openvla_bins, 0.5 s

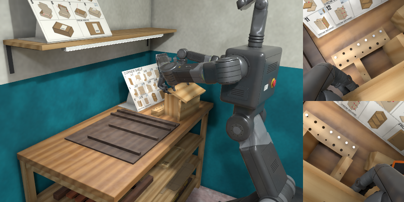R 238 -111 1835, 48 86 -15, -63 46 63, 15, tips 16 23 125, 24 53 126, 6 52 124, -10 44 56, -22 42 51. L 129 -63 1682, 63 77 6, 62 -47 -63, 14, tips 15 -25 125, 25 -55 126, 7 -53 125, -10 -43 56, -22 -42 51. Base. Camera 689, 3 -94 -34

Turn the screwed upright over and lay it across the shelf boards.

126 133 132 128 128 128 8 128 126 128 128 129 128 128 129 129 128 128 128 128 128 129 125 133 132 128 129 130 2 128 130 129 128 127 128 128 126 130 128 128 128 128 128 128 128 128 128
